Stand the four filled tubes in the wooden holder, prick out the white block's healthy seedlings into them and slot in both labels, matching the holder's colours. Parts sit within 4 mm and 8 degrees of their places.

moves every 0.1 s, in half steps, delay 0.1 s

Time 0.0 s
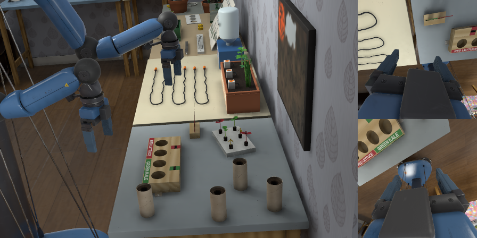C527 R427670557500600500466500406094e350635562 L482670674500600500466500406094e404629668

hold
B502500502
B506499508
B513498516
B519497524
R506502498 B524497530
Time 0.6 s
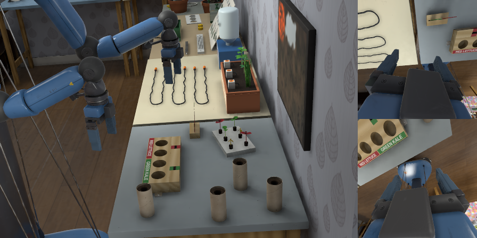C527 R431669559500600500469500405094e354635562 L482669678500600500470500405094e405629669

B528497535
B531496539
B532496541
B533496542
L498498500 B532496541
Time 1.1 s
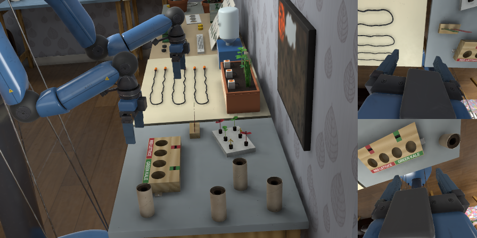C527 R455670567500600500483500401094e377635559 L489670692500600500483500401094e412629672

B530496538
B527497534
B523497529
B517498523
B511498515
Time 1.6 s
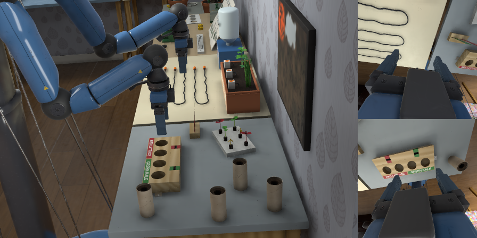C527 R475670577500600500497500400094e399635559 L492670705500600500497500400094e419629676

B505499507
hold
hold
hold
hold
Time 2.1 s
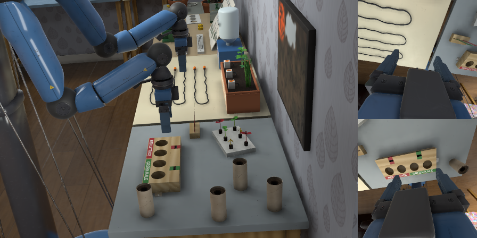C527 R477670579500600500498500400094e404635560 L491670707500600500499500400094e420629677

hold
hold
hold
hold
R508498492500500500461 L500494486500500500461
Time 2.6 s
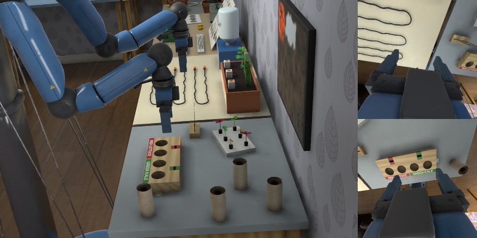C527 R478670579500600500498500400094e404635559 L492670707500600500499500400094e420629677

R522496484 L506490470500500498500
R546494470500502496500 L514484444500500494500
R566494456500504492500 L519478422500500492500
R578492447500506488500 L523474408500500490500
R584490443500506486500 L523470402500500486500
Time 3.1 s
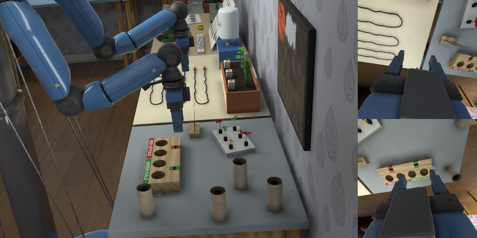C527 R489669571504600500496500400056e410633559 L495666694505600500499500400060e419630673

R584488441498506486500 L523468400498500486500
R584488441498508484500 L523470402498500486500
R586488443498508484500 L525470402500500484500
R586488443498508484500 L525470402500500484500
R586488441498508484500 L525470402498500484500
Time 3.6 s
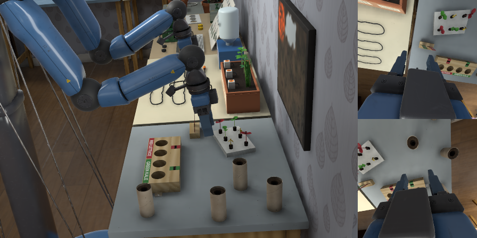C527 R513666556517599499490500401055e424628556 L502657666519598501499501400055e418632664

R586488441498508484500 L525468400498500484500
R586488441498508484500 L525468400498500486500
R586488443496508484500 L525470402498502486500
R586488443496506484500 L523472408500502486500
R584488443498506486500 L519474416500500488500
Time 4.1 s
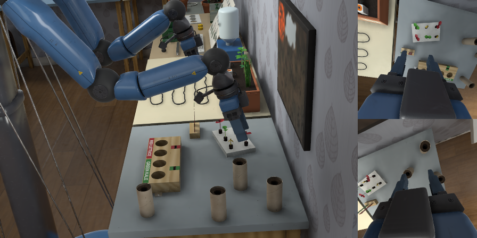C527 R536663539530595495482500402055e438620550 L509649639533595500498500400055e420630656

R580488447498506486500 L514480438498500492500
R572490454498506488500 L510486462
R552492466498504492500 L504494484500500498500
R532494482498502494500
R514496494
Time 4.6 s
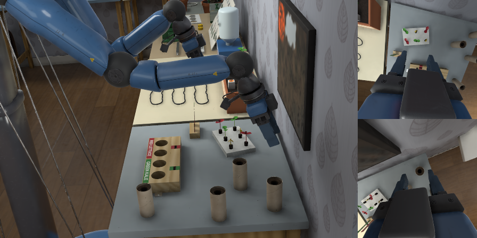C527 R555661527539592492478500402055e452607544 L512645626538593500499500400055e423628650

hold
hold
R498500500
hold
R500508500e500508500 L500508500e500508500
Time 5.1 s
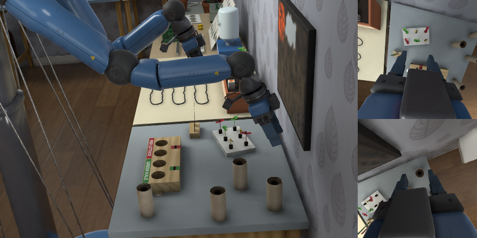C527 R556660526540591491478500403055e453606544 L512645627538593500499500400055e423628650

R500520500e500520500 L500520500e500520500
R500534502e500534500 L500534500e500534500
R500546500e500540500 L500544500e498542500
R500552500e500542500 L500552500e496544502
R500544500e500540500 L500546500e498542500
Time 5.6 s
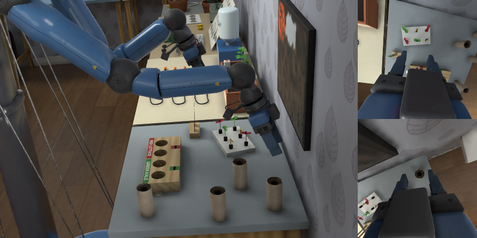C527 R556669526540591491478500403055e453612544 L512654627538593500499500400055e423635650

R500540500e500540500 L500540500e500540500
R498540500e500540500 L498538500e500540500
R498538500e500540500 L498538500e500540500
R500538500e500540500 L500538500e500540500
R500538500e500540500 L500538500e502540500
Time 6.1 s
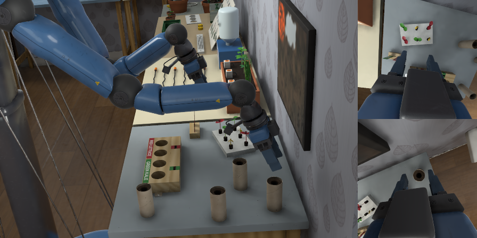C527 R556681526540591491478500403055e453623544 L512666626538593500499500400055e422646650

R500538500e500540500 L500538500e502540500
R500536500e500540500 L500536500e502540500
R498528500e500540500 L500528500e504538498
R498514500e500528500 L498516500e506526498
L498504500
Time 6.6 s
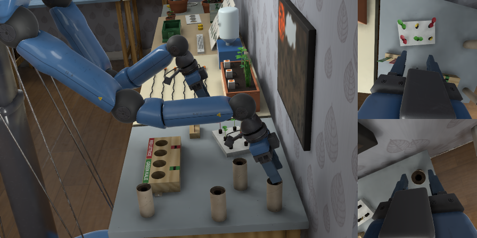C527 R556690526540591491478500403055e453634544 L512675626538593500499500400055e423657650

hold
hold
hold
R500502500
R498506502
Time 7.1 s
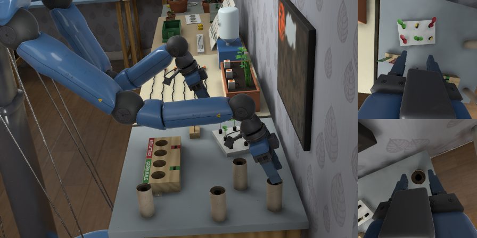C527 R556690526540591491478500403055e453636544 L512675626538593500499500400055e423659650

R496514502
R494524502
R496530500500500502500
R498532500
R500532500
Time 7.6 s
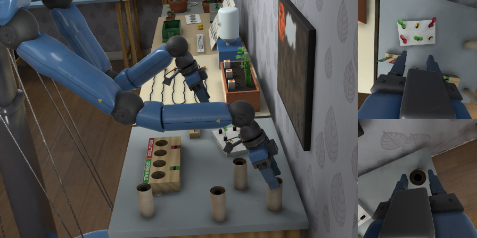C527 R555696527539592491478500403055e453636544 L512675626538593500499500400055e423659650

R500526500
R500516500
hold
R498502500
R500500500500500500487
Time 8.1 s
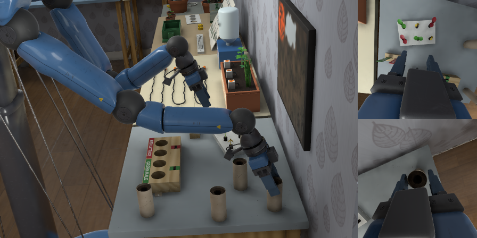C527 R555701527539592491478500403055e454635544 L512675626538593500499500400055e423659650

R500500500
hold
hold
hold
hold
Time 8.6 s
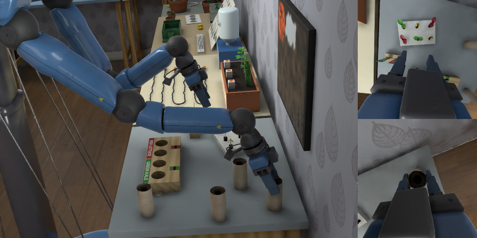C527 R555701526539592491478500403044e454635544 L512675626538593500499500400055e423659650

R500496500
R498484500
R498466502
R494442506500498498500
R488420512500496500500
R472412524500494500500
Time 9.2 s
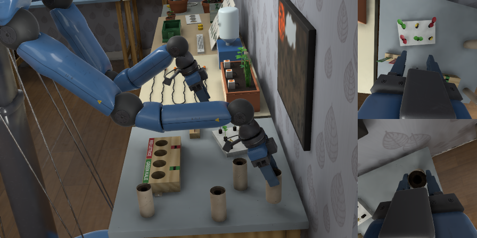C527 R554692527540591491479500402044e452637544 L512675626538593500499500400055e423659650

R458418538500494500500
R442436552500494500500
R430452560500492500500
R422470567500492500500
R420484571500492502500
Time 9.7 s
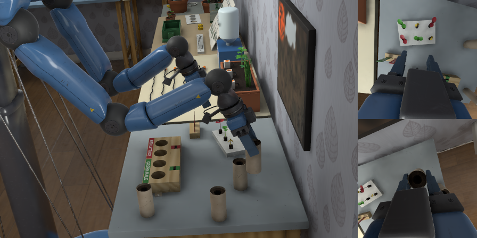C527 R539674540541591494485500401044e442647549 L512675626538593500499500400055e423659650

R418496573500490502500
R418502573500490500500
R418508573500492500500
R418514573500492502500
R418518573500490502500
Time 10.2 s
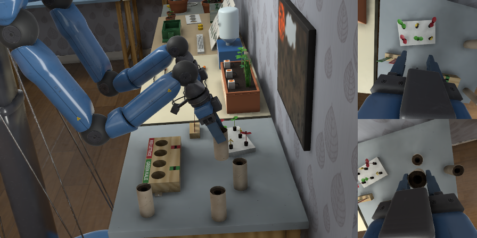C527 R517674560541591497493500400044e425658556 L512675626538593500499500400055e423659650

R418518571500490500500
R420520571500490500500
R420522571500492500500
R420524571502492500500
R420526569502492502500
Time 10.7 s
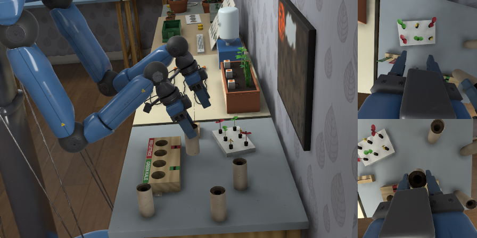C527 R495679579541591500502500400044e406664560 L512675626538593500499500400055e423659650

R422526569500492502500
R422528569500492500500
R426526564500492500500
R432524558500492500500
R450518544
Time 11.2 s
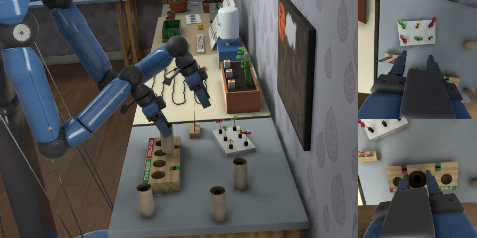C527 R474686598541591503509499400044e390667557 L512675626538593500499500400055e423659650

R470512528502498502500
R486506512
hold
hold
hold
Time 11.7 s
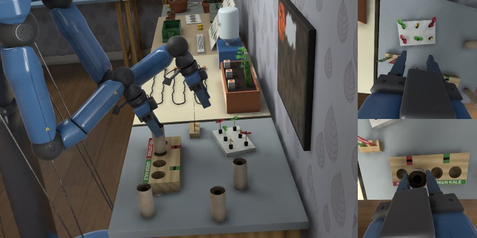C527 R468689603540592504510500401044e386667555 L512675626538593500499500400055e423659650

R500506502
R502516502
R502526500
R500530498
R498530498
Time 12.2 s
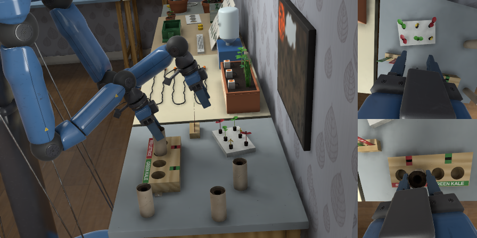C527 R469693603540592504511500401044e386667555 L512675626538593500499500400055e423659650

R498526500
R500518500
R500510500500500500508
hold
hold
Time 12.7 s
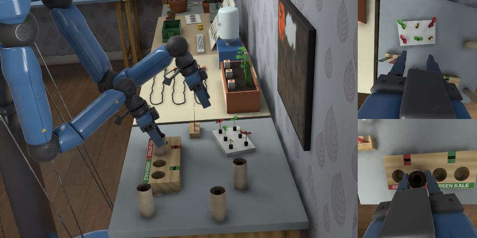C527 R468699603540592504510500401045e384667554 L512675626538593500499500400055e423659650

R500500500
R500498500
R500486500
R500470500
R502444498
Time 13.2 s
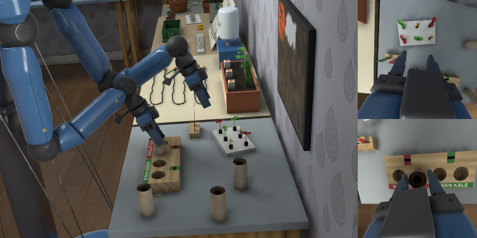C527 R468697603540592504511500401052e384667554 L512675626538593500499500400055e423659650

R504422492500502500503 L500500498
R512414478500506500500 L504502488
R520418464500508500500 L510506472500504498500
R530432446498508500500 L518510446500510496500
R538450432498508500500 L525516420500518494500
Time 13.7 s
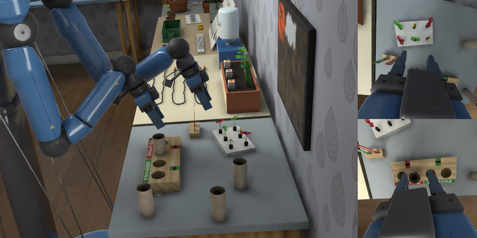C527 R472676597540591503506501400055e391667559 L513676622539592499496500400055e424658649

R545470420500510500500 L531520406498524492500
R549488412500510500500 L533520400498526490500
R549502408498510500500 L531520398498528488500
R549510410498510498500 L531520398496530488500
R549516412500510498500 L531520398494530488500
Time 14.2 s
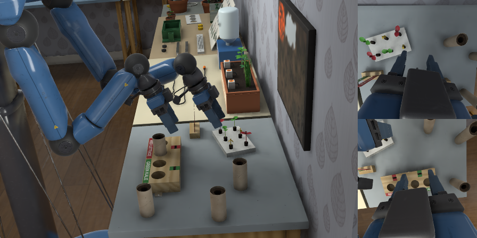C527 R485671573540592499498500400055e399666559 L522682596545589488473501404055e428654640

R549522412500510500500 L531520396494530488500
R549526412498510500500 L531520396494530490500
R549530412498510498500 L531520398494528490500
R549532414500510498500 L529518402494526490500
R547532416500510498500 L525516412494522492500
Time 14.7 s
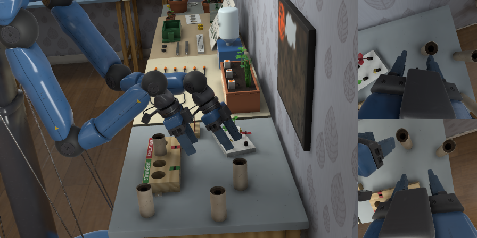C527 R498678549540591495488500401055e405665554 L531688568547583472449500414055e436646630

R547534416498510500500 L520510436496516494500
R547536416498510500500 L512506462498510496500
R543536422500508498500 L506502482
R540532432500508498500
R530522450
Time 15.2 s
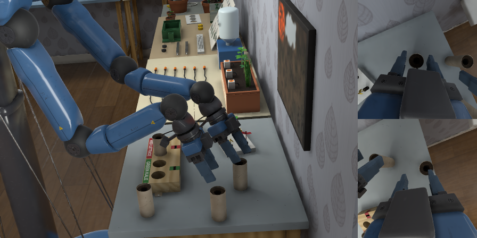C527 R511688526540591492480501402055e414662548 L535691555547581465440500420055e442636622

R518514470498502500500
R508508486
hold
hold
hold
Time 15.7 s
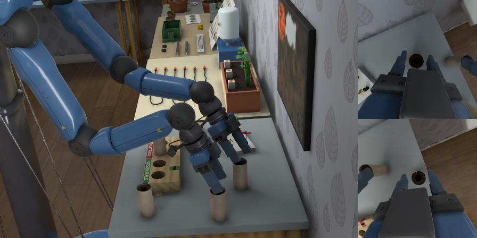C527 R514690520540591491478500402055e418661545 L535690555547581465440500420055e442636622

hold
R496502500
R494506500500502500500
R494512500
R496516502
R496524500
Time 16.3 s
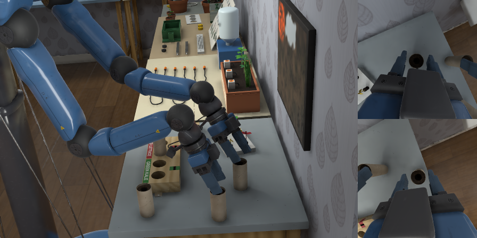C527 R514692520540591491477500403055e416661546 L535690555547581465440500420055e442636622

R498532500
R500532500
R500528500
R500518500
R500510500
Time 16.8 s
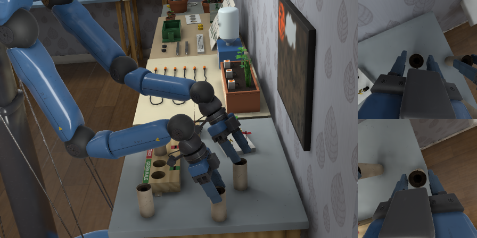C527 R513700520540591491477500403055e414662546 L535690555547581465440500420055e442636622

hold
hold
R500500500500500500487
hold
hold
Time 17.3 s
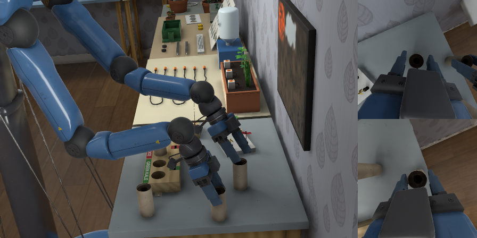C527 R513701520539591491477500403055e414662546 L535690555547581465440500420055e442636622

hold
R498496500
R498484502
R496474504
R486468516
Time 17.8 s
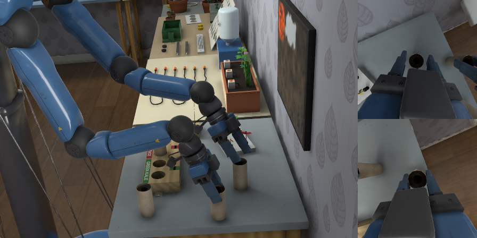C527 R513699520540591491477500403044e414662546 L535691555547581465440500420055e442636622

R470468532
R450470552500498500500
R434474568500496500500
R426476574500496500500
R426480576500496500500
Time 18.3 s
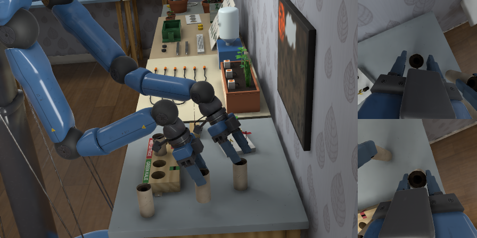C527 R501691533540591491479500402044e405665551 L535691555547581465440500420055e442636622

R427484578502494500500
R425486578502494500500
R425488578500496500500
R427492578500496500500
R430496576500496500500
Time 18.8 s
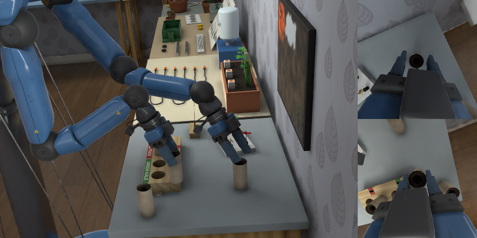C527 R481687554541591493483500401044e386667555 L535691555547581465440500420055e442636622

R434500568500496500500
R454508548502496502500
R474514528
R490510512
R498504504
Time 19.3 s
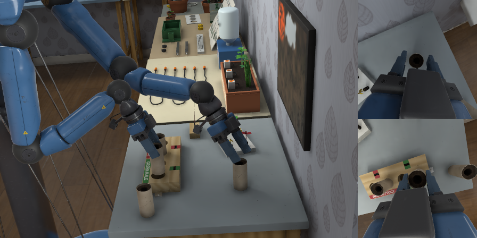C527 R468688567540591494486500401044e374666551 L534690555547581465440500420055e442636622

R500500502
hold
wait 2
R498504498 L496502500
R498510498 L494506502
R498518498 L494512502
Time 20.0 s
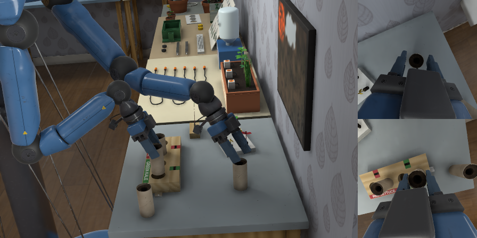C527 R468689568540591494486500401044e373666551 L534691555547581465440500420055e442636622

R498524500 L496516502
R498526500 L498524500
R500526500 L498530500
R500522500 L500530500
R500516500 L500528500
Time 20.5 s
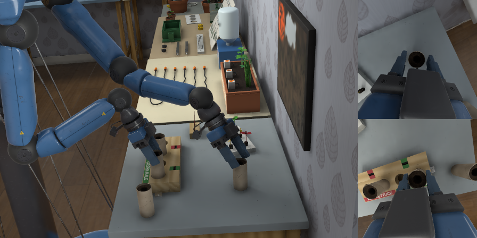C527 R468696567540591494486500401044e370666550 L533696555547581465440500420055e442637622

R498510500 L500518500
R500506500 L498510500
hold
hold
R498498502500500500508 L500500502500500500487
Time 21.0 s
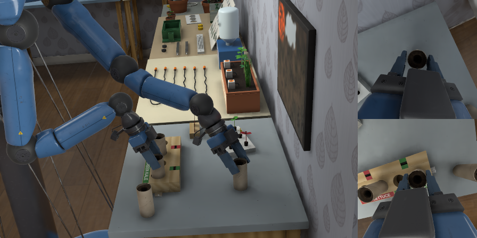C527 R468699567540591494486500401044e369666550 L533701555547581465440500420055e443635622

hold
hold
hold
hold
R500500500
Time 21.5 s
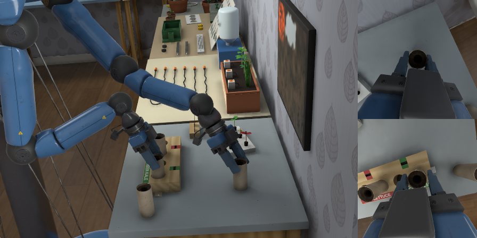C527 R468698567540591494486500401052e369666550 L533701555547581465440500420044e443635622

R500498500 L500498500
R500488500 L500486500
R500472498 L498474504
R498448496500508500500 L486470520500498500500
R496428492500516500503 L472470538500494500500
R496424482498524500500 L456474562500488500500
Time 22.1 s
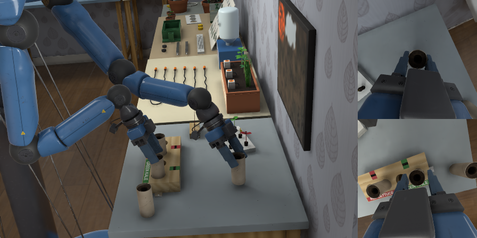C527 R467690567540591493482500402052e371666551 L531696558547581465441500419044e440639624

R494434468498528500500 L445476578500484500500
R490458454500530500500 L437482584500480500500
R488480442500530500500 L433484584500478500500
R484502432500532500500 L429486582500476500500
R484518428500534500500 L427486580500476500500
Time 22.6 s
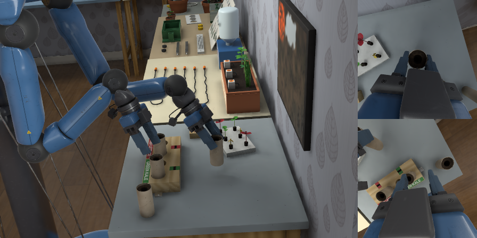C527 R465678555537591483456500410055e377667553 L515690580552581474456500410044e422657638

R484528428498534500500 L425488578500476500500
R484534428498534500500 L425490577500474500500
R484536432498532500500 L423492577500474500500
R486538436500530500500 L420492575500476500500
R490530452500522500500 L418494573500476500500
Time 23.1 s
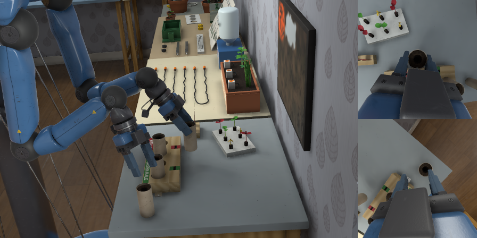C527 R460687535529591472430500428055e371666555 L494687601557581486477499403044e401665652

R494518470498512500500 L416496569502478500500
R496508486 L418500565502480500500
L424504556500482500500
L444510538500486500500
L468512522500492500500
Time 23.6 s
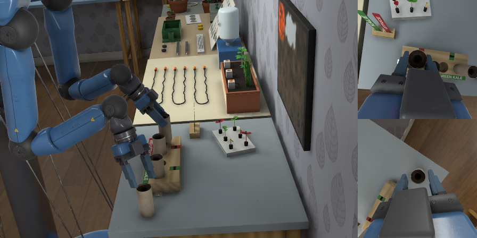C527 R459690530527591469425500434055e369666556 L472687618559581497496500400044e381667667

L486508508
hold
hold
R500500500
R500502500 L500502500
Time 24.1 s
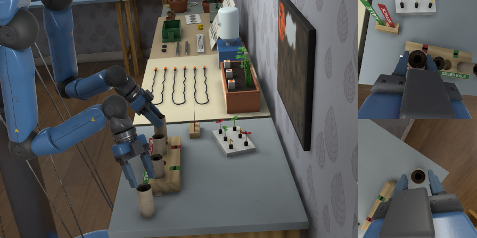C527 R459690530527591469425500434055e369666556 L469688620559581499498500400044e377666671

R500508502502502500500 L500508500
R500518502 L498518500502498500500
R500528500 L498526500
R500534500 L500530500
R500532500 L500530500
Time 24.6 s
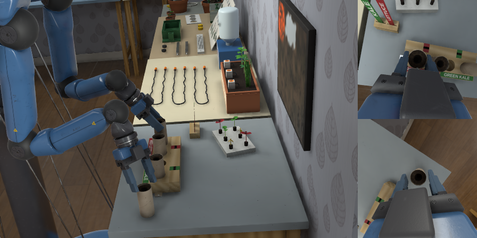C527 R459695530526592470424500435055e368665557 L469693620559581500499501400044e377666671

R500528500 L498528500
R500520500 L498520500
R498512500 L500510500
L500504500
hold
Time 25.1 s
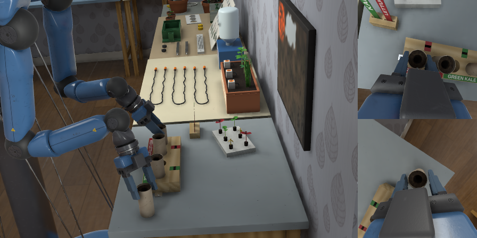C527 R459701530527591470424500435055e366665557 L469698620559581500499501400044e376666672

hold
R500500500500500500487 L500502500500500500507
hold
hold
hold
hold
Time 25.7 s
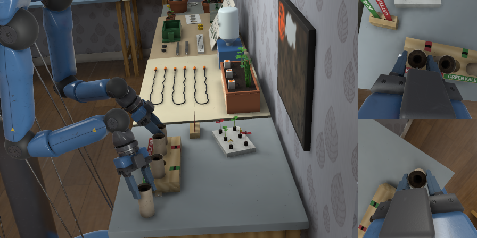C527 R459701530527591470424500435044e366665557 L469699620559581500499501400051e376666672

hold
R500498500 L500496500
R500488500 L500486500
R498474502 L500470500
R490464512500496500500 L504446502500496502500
R478460524500490500500 L512426504500490502476
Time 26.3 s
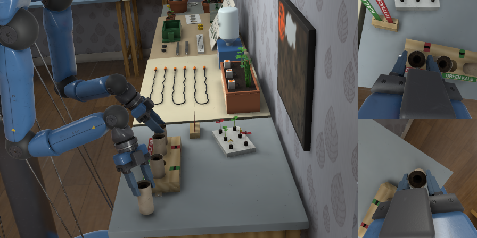C527 R459697530527592470425500434044e367665557 L469694620559581500499500400051e376666672

R462462544500480500500 L526428512500484502500
R452466564500472500500 L542442518500482502500
R457472578500468500500 L562462526500478502500
R467478586500466498500 L578478533500474502500
R483484590500464500500 L590498537500472502500
